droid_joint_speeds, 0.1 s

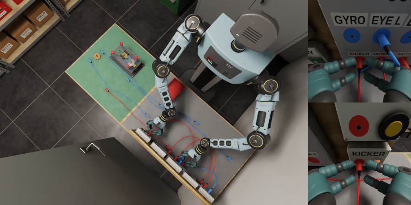R joints 70 3 -126 62 5 -55 -147, 634 -28 921, 88 1 -48, 1 -100 0, 21, tips 19 -18 109, 19 18 109, -19 16 109, -19 -17 110. L joints 71 43 -123 79 -21 -39 -139, 635 280 928, 88 -1 -48, -1 -100 0, 16, tips 19 18 109, 19 -14 109, -19 -17 109, -19 17 109. Torso joints 855. Base. Camera 604 -25 2213, -11 -10 -99, -68 74 0

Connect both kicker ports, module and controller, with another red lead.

[0.33, 0.32, -0.04, 1.10, 0.04, -0.70, 0.13, 0.74, 0.000, -0.080, 0.000, 0.000, 0.084, 0.010, 0.000, 0.085, 0.001, 0.000, -0.097, -0.006, 0.29, 0.54, -0.13, 1.03, 0.22, -0.46, -0.41, 0.74, 0.000, 0.088, 0.001, 0.000, -0.100, -0.003, 0.000, -0.083, -0.002, 0.000, 0.077, -0.001, -0.003, -0.005, 0.000, 0.01]
